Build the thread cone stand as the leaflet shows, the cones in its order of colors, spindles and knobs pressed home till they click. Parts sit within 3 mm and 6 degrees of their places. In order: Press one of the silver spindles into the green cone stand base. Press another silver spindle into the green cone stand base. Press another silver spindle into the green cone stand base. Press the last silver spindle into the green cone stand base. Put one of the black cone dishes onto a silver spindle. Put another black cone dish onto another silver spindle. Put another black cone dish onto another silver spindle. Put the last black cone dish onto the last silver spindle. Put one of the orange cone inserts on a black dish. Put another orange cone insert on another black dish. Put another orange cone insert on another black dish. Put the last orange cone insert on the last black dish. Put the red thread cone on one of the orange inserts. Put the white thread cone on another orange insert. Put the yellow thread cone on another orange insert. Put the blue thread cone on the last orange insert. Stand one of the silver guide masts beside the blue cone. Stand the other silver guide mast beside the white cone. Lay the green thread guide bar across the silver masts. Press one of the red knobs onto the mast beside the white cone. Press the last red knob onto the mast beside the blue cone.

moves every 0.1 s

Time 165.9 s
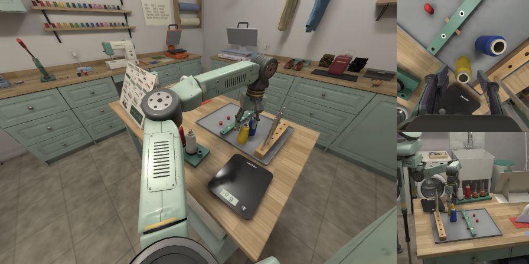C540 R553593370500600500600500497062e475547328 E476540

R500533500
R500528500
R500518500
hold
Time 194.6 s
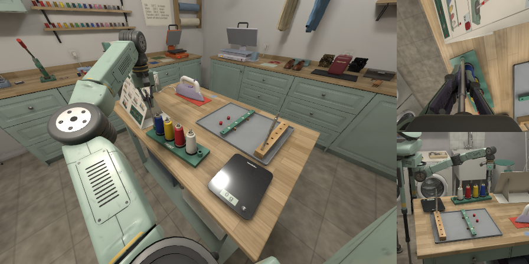C540 R441577393500600500588500547009e436547309 E476540

R499515500
R500507499
hold
hold
hold
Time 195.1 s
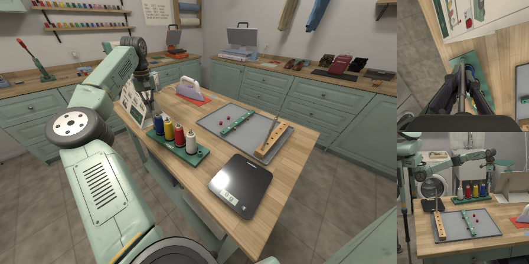C540 R441579393500600500588500547009e434549308 E476540

R500500500500500500521
hold
hold
hold
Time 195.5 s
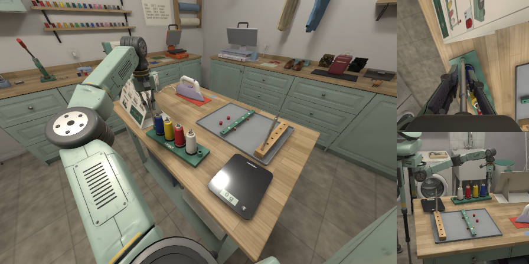C540 R441579393500600500588500547025e434549308 E476540

hold
hold
hold
hold
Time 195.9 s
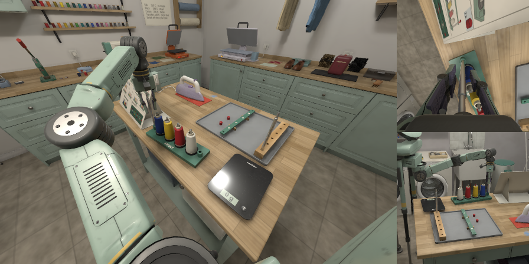C540 R441579393500600500588500547031e434549308 E476540

R507493488500502500500
R515484474500505500500
R527478462500509500500
R538478459499511500500
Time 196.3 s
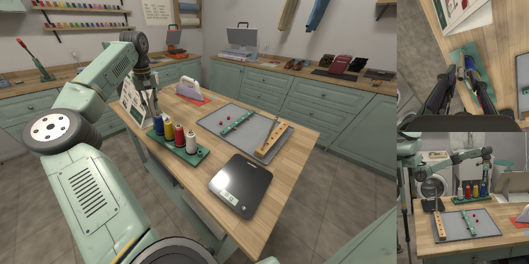C540 R447574384500600501591500541031e429546302 E476540

R550484462499512500500
R557490468499512499500
R562496473499512499500
R565498476499512499500
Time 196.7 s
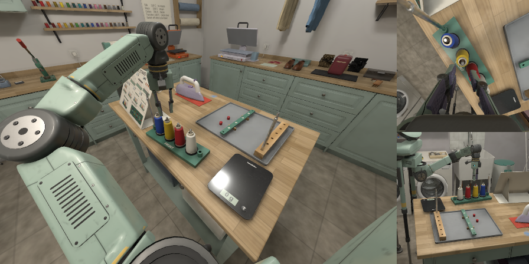C540 R469570370499600501597500526031e427543298 E476540

R567500477499513499500
R566501479499513499500
R566503480499512499500e521493517
R568503480499512499500
